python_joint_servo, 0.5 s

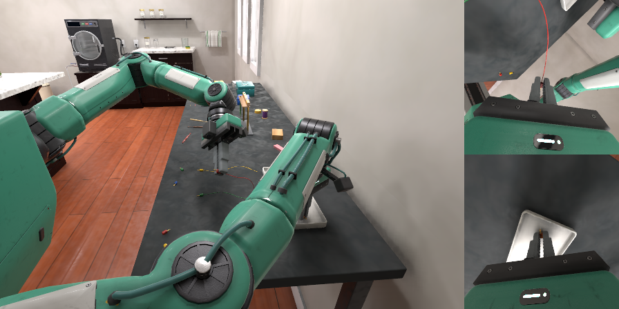R joints 88 -9 -78 43 80 -97 111, 710 109 16, -1 0 -100, -86 -50 1, 7. L joints -61 121 63 111 154 -51 57, 515 151 136, -9 -83 -56, 56 -50 66, 7. Torso joints 496. Camera 479 -327 436, 11 87 -48, 99 -13 -1
right.servo_j([1.534, -0.157, -1.359, 0.756, 1.388, -1.694, 1.943])
right.gripper.move(0.007)
left.servo_j([-1.070, 2.115, 1.099, 1.943, 2.695, -0.897, 1.003])
left.gripper.move(0.007)
torso.move(0.496)

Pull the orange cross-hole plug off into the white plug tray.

right.servo_j([1.537, -0.161, -1.359, 0.747, 1.388, -1.695, 1.938])
right.gripper.move(0.018)
left.gripper.move(0.000)
